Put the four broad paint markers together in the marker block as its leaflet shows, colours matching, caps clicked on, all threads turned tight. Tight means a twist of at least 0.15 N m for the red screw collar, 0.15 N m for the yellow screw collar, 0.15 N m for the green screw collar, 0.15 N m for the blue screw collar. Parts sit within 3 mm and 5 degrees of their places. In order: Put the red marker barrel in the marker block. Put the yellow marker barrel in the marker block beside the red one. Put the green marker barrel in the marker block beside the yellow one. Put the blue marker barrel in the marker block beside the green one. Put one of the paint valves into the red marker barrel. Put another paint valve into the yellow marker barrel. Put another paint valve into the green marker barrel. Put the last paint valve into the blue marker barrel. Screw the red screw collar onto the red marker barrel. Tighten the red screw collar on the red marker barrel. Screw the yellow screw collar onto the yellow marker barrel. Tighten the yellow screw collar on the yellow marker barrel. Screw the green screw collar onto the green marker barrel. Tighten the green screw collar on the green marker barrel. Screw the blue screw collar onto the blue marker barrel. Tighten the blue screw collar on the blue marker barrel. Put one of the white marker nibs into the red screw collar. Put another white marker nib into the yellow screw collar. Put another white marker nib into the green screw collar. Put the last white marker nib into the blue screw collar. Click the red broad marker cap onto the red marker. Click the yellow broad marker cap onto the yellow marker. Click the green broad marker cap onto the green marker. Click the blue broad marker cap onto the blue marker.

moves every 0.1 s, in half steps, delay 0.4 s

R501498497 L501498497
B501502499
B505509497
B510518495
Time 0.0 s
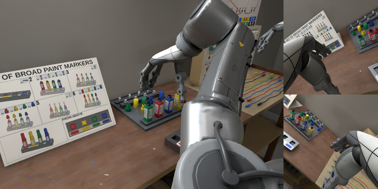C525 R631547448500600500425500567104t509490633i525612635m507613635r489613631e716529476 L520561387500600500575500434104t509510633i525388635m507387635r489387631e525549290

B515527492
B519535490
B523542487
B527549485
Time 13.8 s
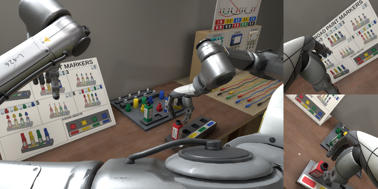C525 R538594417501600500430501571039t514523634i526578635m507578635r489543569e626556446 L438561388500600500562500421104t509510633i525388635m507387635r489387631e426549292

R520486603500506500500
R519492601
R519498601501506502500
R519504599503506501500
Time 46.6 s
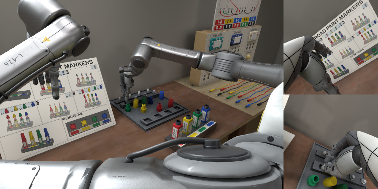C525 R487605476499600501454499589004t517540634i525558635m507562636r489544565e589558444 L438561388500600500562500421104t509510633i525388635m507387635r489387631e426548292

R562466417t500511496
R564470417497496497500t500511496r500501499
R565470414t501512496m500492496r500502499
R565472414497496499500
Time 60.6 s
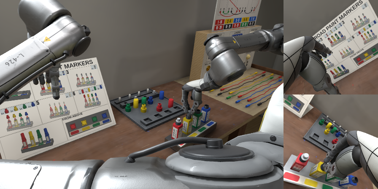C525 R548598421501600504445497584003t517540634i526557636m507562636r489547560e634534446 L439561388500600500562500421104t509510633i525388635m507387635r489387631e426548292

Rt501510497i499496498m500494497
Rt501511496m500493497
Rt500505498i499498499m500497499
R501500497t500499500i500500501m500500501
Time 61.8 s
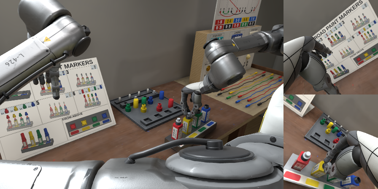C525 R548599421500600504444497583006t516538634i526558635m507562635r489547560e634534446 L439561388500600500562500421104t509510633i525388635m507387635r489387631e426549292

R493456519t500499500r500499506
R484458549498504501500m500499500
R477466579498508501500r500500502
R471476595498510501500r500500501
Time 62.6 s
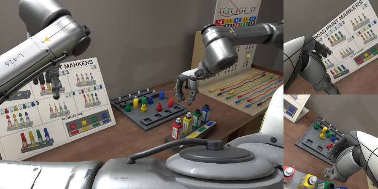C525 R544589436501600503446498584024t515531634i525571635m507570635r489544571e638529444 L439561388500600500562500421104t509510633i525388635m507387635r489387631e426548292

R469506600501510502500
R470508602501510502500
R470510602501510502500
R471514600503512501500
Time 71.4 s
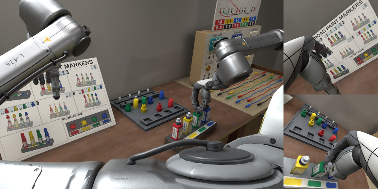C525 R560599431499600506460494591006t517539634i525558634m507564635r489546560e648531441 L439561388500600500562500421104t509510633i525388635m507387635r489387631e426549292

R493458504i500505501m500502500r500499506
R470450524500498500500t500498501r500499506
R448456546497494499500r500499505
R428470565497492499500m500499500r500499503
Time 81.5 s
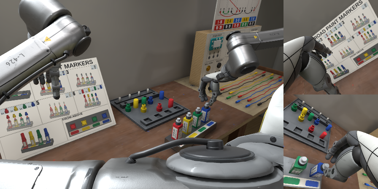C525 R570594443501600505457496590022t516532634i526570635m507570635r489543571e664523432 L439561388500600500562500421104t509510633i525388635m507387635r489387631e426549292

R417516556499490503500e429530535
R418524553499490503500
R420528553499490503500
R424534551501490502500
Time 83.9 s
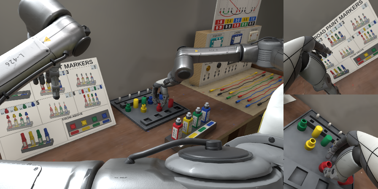C525 R525619473500600500440500580018t516535633i525569635m507570634r489544570e626547447 L439561388500600500562500421104t509510633i525388635m507387635r489387631e426549292

Rt501505500
Rt500502499i500499499m500499499
Rt501508497i499499498m499498498r500501498
Rt501513495i499497498m499495497r500500497
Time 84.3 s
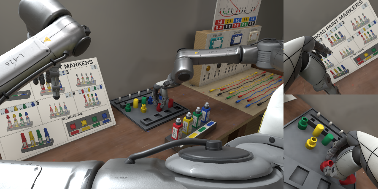C525 R525620473500600500440500580013t516536635i526565636m507565636r489543572e626548447 L439561388500600500562500421104t509510633i525388635m507387635r489387631e426549292

R501494497t501515495i499495498m499493497r500500497
R503476495500498500500t501510497m500494498r500500497
R504454486500496500500t500509497m500494497r500500497
R507434462502488499500t500509497r500500497
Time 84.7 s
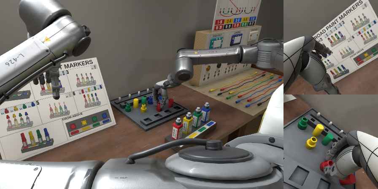C525 R525620473500600500440500580010t517538634i525564635m506565635r489544570e626548447 L439561388500600500562500421104t509510633i525388635m507387635r489387631e426549292

R511426436503480501500t500509497r500500497
R518428417501476502500t500511497r500501497
R518436404498474501500t500513496i499494498m500493497r500501497
R518442398500474500500t500515495i499493498m500492497r500501497
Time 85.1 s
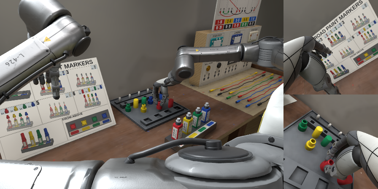C525 R526612470500600500437500578009t517539634i526564635m506565635r489543566e629543447 L439561388500600500562500421104t509510633i525388635m507387635r489387631e426549292

R519448395500474500500t500515495
R520452393500474500500t500515495r500501498
R520456391498474501500t500514495
R521460388497474499500t500514495r500502499
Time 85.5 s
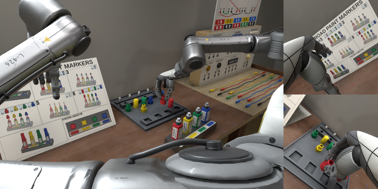C525 R529600454498600501426498567009t517539634i526564635m506565635r489544563e636536445 L439561388500600500562500421104t509510633i525388635m507387635r489387631e426549292

R520466391497474499500t500514495e499476498
R518474400498476501500t500514495
R515486415498480501500t500514495
R511504442498488501500t500514495
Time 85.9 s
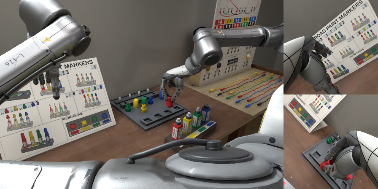C525 R533590432497600502415497552009t517539634i526563635m507565635r489545561e639531444 L439561388500600500562500421104t509510633i525388635m507387635r489387631e426549292

R506518467t500514495
R504516486499498498500t499511496i499495498
Rt499509497i499496499m500494497
R501500497t499509497
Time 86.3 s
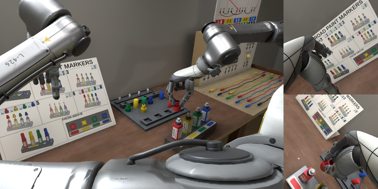C525 R537586413497600502408496539009t517539634i526563635m507565635r489547560e638528444 L439561388500600500562500421104t509510633i525388635m507387635r489387631e426549292

Rt499510497
R501500497t499510497
R503504495503500501500t499510497
R505510494505500503500t499510497
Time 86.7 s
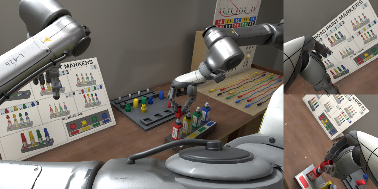C525 R537589411497600501407497538009t517538634i526563635m507564635r489547560e637529444 L438561388500600500562500421104t509510633i525388635m507387635r489387631e426549292

R505514494t499510497
R503516497502500499500t499510497
R501512497t499510497
R502506499t499510497
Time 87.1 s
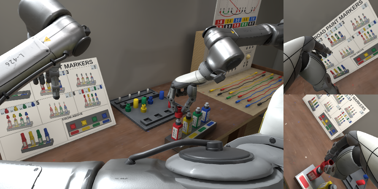C525 R537590410496600503407496537009t517538634i526563635m507565635r489547560e637530445 L438561388500600500562500421104t509510633i525388635m507387635r489387631e426549292

Rt499510497
Rt499510497
R501498497t499510497
Rt499510497
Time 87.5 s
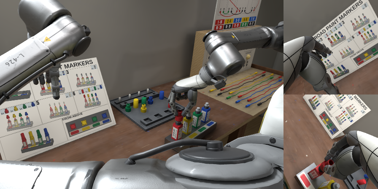C525 R537593410497600504407496537009t517538634i526563635m507564635r489547560e636532445 L438561388500600500562500421104t509510633i525388635m507387635r489387631e426549292

Rt499510497
R501502497t499510497
R501504497t498510497
R501508497t498510497
R499510498t498510497
R499512498t498510497
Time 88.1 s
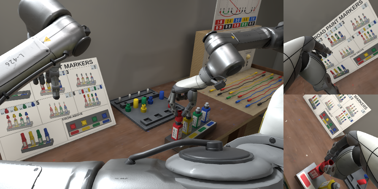C525 R538593410497600504407496537009t517538634i526563635m507564635r489547560e637532445 L438561388500600500562500421104t509510633i525388635m507387635r489387631e426549292

R501512497t498511496
Rt498510497
Rt498510497m500495498
Rt498512496i499495498m500494498
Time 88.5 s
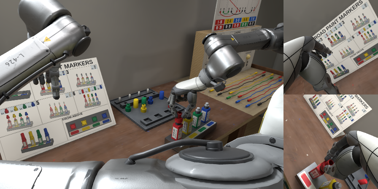C525 R537595410497600504407496537010t517538634i526563635m507564634r489547560e636533445 L438561388500600500562500421104t509510633i525388635m507387635r489387631e426549292

Rt498510497i499496499m500495498
R500500500500502500500t498510497
R498500501495516497500t498510497
R499498503492534494500t498512496i499495498m500494497
R498498501492566496500t498513496i498494498m499493497
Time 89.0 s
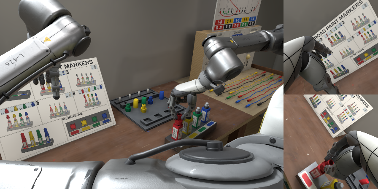C525 R537596410497600504407496537010t517538634i526563635m507565635r489547560e636534445 L438561388500600500562500421104t509510633i525388635m507387635r489387631e426549292

R498500501497596497500t499515495m499492497
R499500498499612498500t499515495e346514509
R499500496501614497500t499515495i499493497e343478500
R501500496503614497500t498515495e348442485
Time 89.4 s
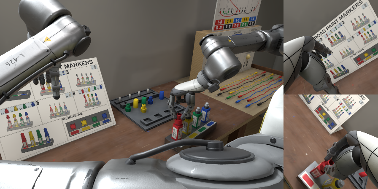C525 R537596411499600499419500559010t517538634i526563635m507564634r489547560e629535447 L439561388500600500562500421104t509510633i525388635m507387635r489387631e426549292

R501500497503614495500t498515495e363426470
R502500499503614495500t498515495e388422464
R502498499501616497500t498515495e412420461
R504498499499614498500t498515495e435420460
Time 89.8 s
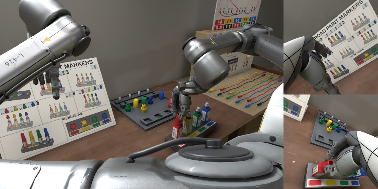C525 R537596411498600498486502599009t517538634i526563635m506564634r489547560e600531447 L438561388500600500562500421104t509510633i525388635m507387635r489387631e426548292

R504500499499614498500t498515495e452426463
R503498501499616498500t498515495e473454475
R501498502498616501500t498515495
R501498502498614501500t498515495
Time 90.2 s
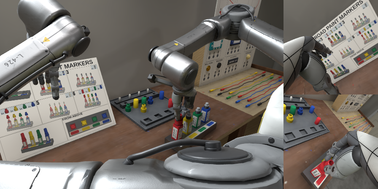C525 R537596410499600500570501571009t517538634i526563635m506564634r489547560e581515439 L438561388500600500562500421104t509510633i525388635m507387635r489387631e426548292

R503500501498614501500t498515495i498493498e534530523
R504500501498614501500t498515495
R502500499498614501500t498515495
R502500499498616501500t497515495
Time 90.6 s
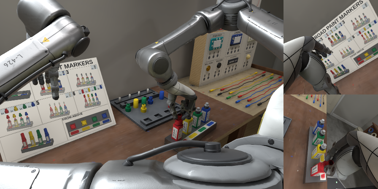C525 R537596411500600501600500497009t517538634i526563635m506564635r489547560e580512438 L438561388500600500562500421104t509510633i525388635m507387635r489387631e426549292

R503500501499616503500t497514495
R504500501499614503500t497514495
R504500501497614503500t497514495
R502500499497614503500t497514495
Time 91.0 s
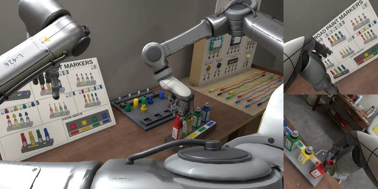C525 R537596410501600501574500433009t517539634i526564635m506564635r489547560e591516443 L438561388500600500562500421104t509510633i525388635m507387635r489387631e426549292

R502500499499616503500t497514495
R502500499499616503500t497514495
R503500501499614504500t497515495
R503500501499614504500t497515495e574456476
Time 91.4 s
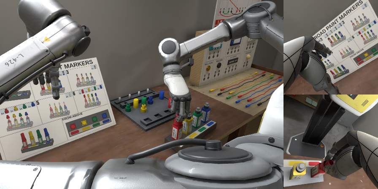C525 R537596411501600500502500400009t517539634i525563635m506564635r489547560e612518446 L438561388500600500562500421104t509510633i525388635m507387635r489387631e426549292

R502498499499608503500t497511496i499495498m500495498
R499498498499568503500t499504499i500498499m500498499
R499498498t500499500i500501500m500501500
R500498500501502502500
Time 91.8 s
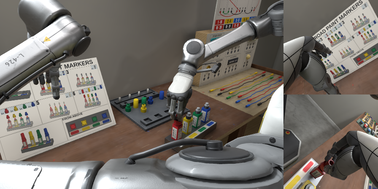C525 R537596411501600500428501430009t517539634i525563635m506564635r489547560e630511442 L439561388500600500562500421104t509510633i525388635m507387635r489387631e426549292

R502498499501488502500t500499500i500502500m500501500
R501500497500450500500m500501500
R501500497502412499500t500497500i500503500m500503500
R500500500500390500500t499494500i500505500m500506500r500499503
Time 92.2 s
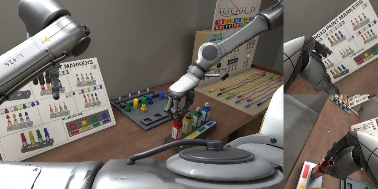C525 R537596411500600500412500453012t516537634i526564635m506566635r489547560e632505440 L438561388500600500562500421104t509510633i525388635m507387635r489387631e426549292

R499500498500384500500m500506500r500499506
R499498496500382500500m500503500e394526515
R499498496500382500500r500499506
R499496496501384497500r500498505
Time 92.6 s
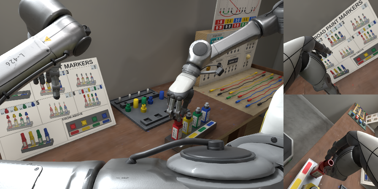C525 R537596411500600501447500415018t516534634i526567635m506569635r489547561e627515444 L439561388500600500562500421104t509510633i525388635m507387635r489387631e426549292

R501498497501384497500r500498504
R501498497503384497500e390492483
R501500497504384499500r500500501
R501498497504382499500r500500501
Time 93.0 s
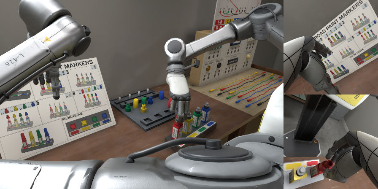C525 R537596411499600499537500407024t515530634i526570635m506572635r489544569e607519446 L438561388500600500562500421104t509510633i525388635m507387635r489387631e426548292

R501498497504382499500e423482474
R502498499503384497500
R502496499504384499500
R502498499502384499500e463450470
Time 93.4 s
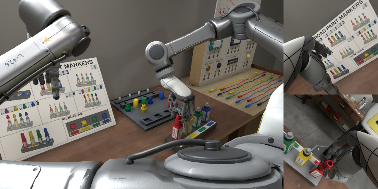C525 R537596411498600499589501455024t515530634i526570635m506572635r489544571e588517442 L438561388500600500562500421104t509510633i525388635m507387635r489387631e426549292

R502498499502382499500e473434467
R502496499504384499500
R504496499503384501500
R504496499503384501500e533464498
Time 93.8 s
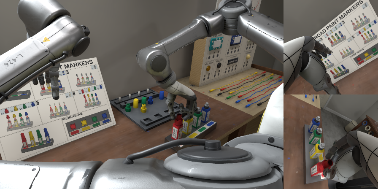C525 R537597411499600499593501536024t515530634i526570635m506572635r489544571e579511437 L438561388500600500562500421104t509510633i525388635m507387635r489387631e426549292

R504496501503384501500e555474508
R502498499503384501500
R502498499501384502500
R504498499501384502500
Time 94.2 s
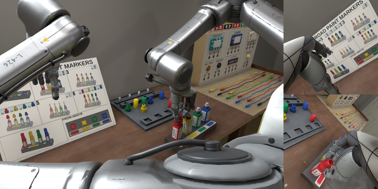C525 R537596411500600499537501593024t515530634i526570635m506572635r489544571e581501435 L438561388500600500562500421104t509510633i525388635m507387635r489387631e426549292

R506498498501382502500e638492513
R504498499501382502500
R504496499499392503500t500501500
R503494501499432503500t501504500i500497500m501496500
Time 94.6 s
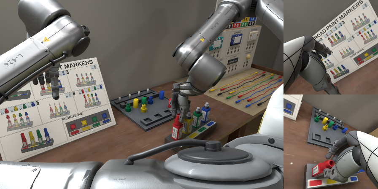C525 R537597411500600500456500590024t515530634i526570635m506572635r489544571e600498438 L438561388500600500562500421104t509510633i525388635m507387635r489387631e426549292

hold
R499498498t501504500
Rt501503500i500497500m500496500
Rt500503500i500497500m500496500
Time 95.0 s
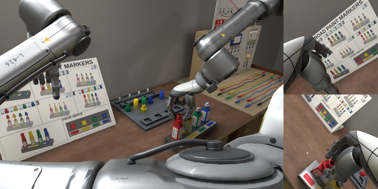C525 R537596411501600501408500538021t516532634i526569635m507570635r489544571e622497438 L439561388500600500562500421104t509510633i525388635m507387635r489387631e426549292

Rt500503500i500497500m500496500
Rt500499500i500497500m499500500
Ri500497501m500501500
R502500499501502502500i500497501
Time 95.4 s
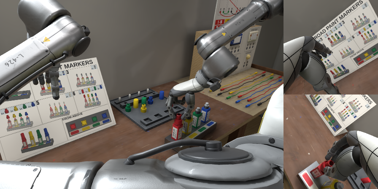C525 R537596411500600500408500538014t516535634i526565635m507566635r489544571e623497438 L438561388500600500562500421104t509510633i525388635m507387635r489387631e426549292

Rt501507498i499499499m500497499r500500499
R501498497500504500500t501514497i499497498m499493498r500500497
R501498497499512498500t501516495i499496497m499492497e484496501
R501500497499548498500t501513496r500500497
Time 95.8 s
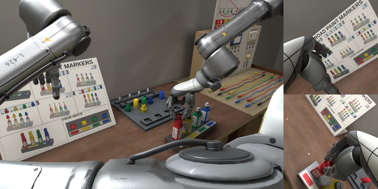C525 R537596411500600500408500539014t516534634i526563636m507566635r489544571e623497438 L438561388500600500562500421104t509510633i525388635m507387635r489387631e426549292

R501500497500588500500t500509497i499495498m500494497r500500497e404506508
R499500498500612500500t500510497m500493498r500500497
R499500498502616499500t500512496m500493497r500500497e358510495
R501500497501616497500t500514496i499495499m500492497r500501497
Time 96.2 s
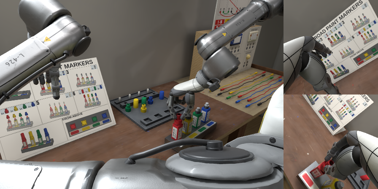C525 R537596411500600499415501552009t517538634i526562634m506565635r489544568e619497438 L439561388500600500562500421104t509510633i525388635m507387635r489387631e426549292

R501500497501616497500t500515495i499495498r500501497
R501500497501616497500t500515495r500501497e405530486
R501500497501616497500t500515495i499494498m500491496r500501497
R501500497499616498500t500515495i499495498
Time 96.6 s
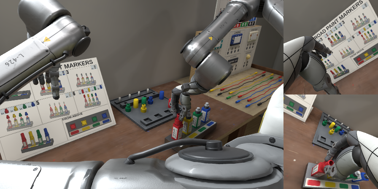C525 R537596411499600499489501599009t517538634i525562635m507565635r489544564e594499438 L438561388500600500562500421104t509510633i525388635m507387635r489387631e426548292

R502500499499618498500t500515495r499501499e469538501
R502500499499616498500t500515495r499501499
R502500499500616500500t500515495i499495499
R504500499498616501500t500515495
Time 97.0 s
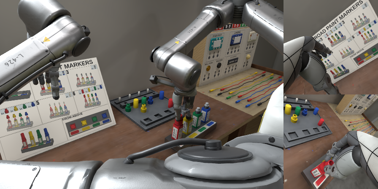C525 R537596411499600500566501575009t517538634i526562634m507565635r489545561e580506436 L438561388500600500562500421104t509510633i525388635m507387635r489387631e426548292

R504500501498616501500t500515495e532532521
R503500501498616501500t500515495
R502500499498616501500t500515495i499496498
R503500501498616501500t499515495
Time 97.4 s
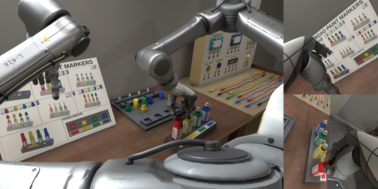C525 R537596410500600501599500513009t517538634i526561635m507565635r488546560e580513438 L438561388500600500562500421104t509510633i525388635m507387635r489387631e426549292

R503500501499616503500t499515495e583516522
R503500501499618503500t499515495
R504500499499618503500t499515495
R504500499497616503500t499515495
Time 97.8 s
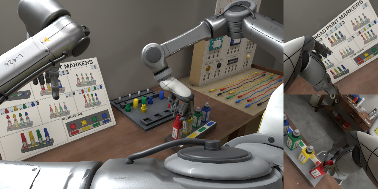C525 R537596411501600501570500428009t517538634i526561634m507565635r488546560e591518443 L438561388500600500562500421104t509510633i525388635m507387635r489387631e426549292

R503500501497616503500t499515495i499496499e606490498
R503500501499616503500t499515495m499490496
R502500499499618503500t499515495
R502500499501618504500t499515495
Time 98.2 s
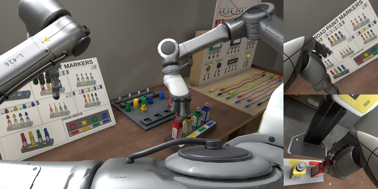C525 R537597410501600500494501400009t517538634i526561634m507565635r488546560e611519446 L438561388500600500562500421104t509510633i525388635m507387635r489387631e426548292

R502498499499610504500t499511496i499497499m499493497
R501498497499568504500t500504499i500499500m500498499
Rt500499500i500501500m500501500
hold
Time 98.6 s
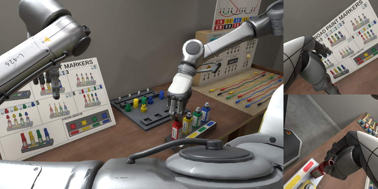C525 R537597411501600500429501430009t517538634i526561634m507564635r488546560e629512442 L439561388500600500562500421104t509510633i525388635m507387635r489387631e426549292

R500500500500490500500t500499500i500501500m500501500
R502500499500450500500i500501500
R502500499500410500500t500498500i500503500m500503500
R502500499500388500500t499495500i500506500m500506500r500499503
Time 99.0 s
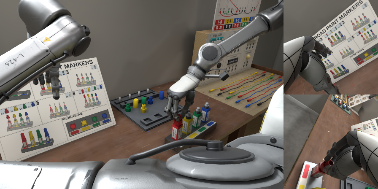C525 R537597411500600500412500453012t516536634i526563635m507566635r488546560e632506440 L438561388500600500562500421104t509510633i525388635m507387635r489387631e426549292

R499500498500384500500t499494500i500506500r500499506e411538522
R497498497500384500500t499496500i500505501m500502500r500499507
R499496496500384500500r501499506
R501498496502382499500r501499505
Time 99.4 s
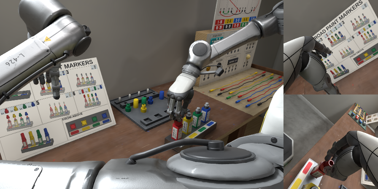C525 R537597411500600500456500410019t516533634i526567635m507570635r488546561e627516444 L439561388500600500562500421104t509510633i525388635m507387635r489387631e426549292

R501498497502382499500r501499504e386498490
R499498498503384497500r500499503
R499498498503384497500
R499498498503382497500
